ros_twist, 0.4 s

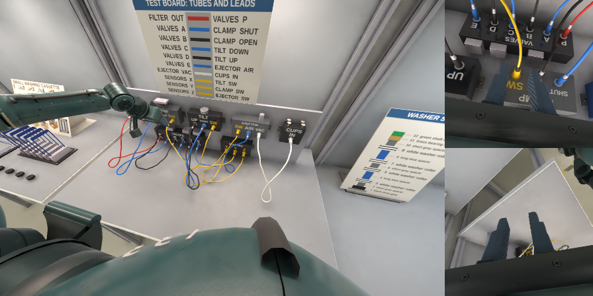R 261 -437 281, 19 34 -92, -88 47 -1, 28. L 538 397 226, 59 -3 -81, 6 100 0, 28. Base. Head 15 45. Camera 108 21 589, 68 18 -71, 26 -97 0

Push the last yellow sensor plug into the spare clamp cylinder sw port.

right_twist: {linear: {x: 0.000, y: 0.000, z: 0.000}, angular: {x: 0.00, y: 0.00, z: 0.00}}
right_gripper: {position: 0.028}
left_twist: {linear: {x: -0.265, y: 0.011, z: 0.090}, angular: {x: 0.09, y: 0.34, z: -0.86}}
left_gripper: {position: 0.028}
cmd_vel: {linear: {x: -0.001, y: 0.000}, angular: {z: 0.002}}
head: {pan: 0.00, tilt: 0.00}
